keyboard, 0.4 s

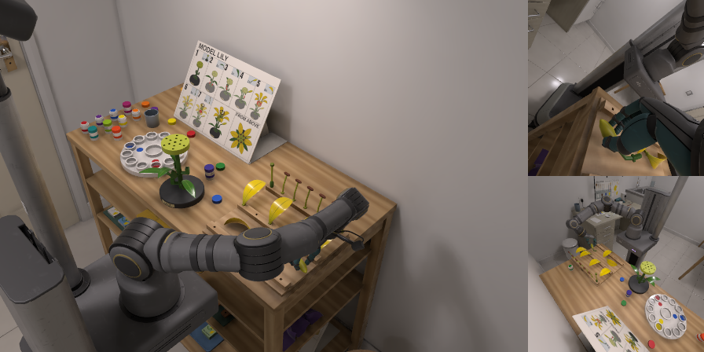R 101 970 814, -8 99 14, -93 -2 -37, 15, tips 12 27 105, 19 56 107, 4 54 106. Base. Camera 1022, 0 64 77, 100 0 0

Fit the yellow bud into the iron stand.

> r20 x14
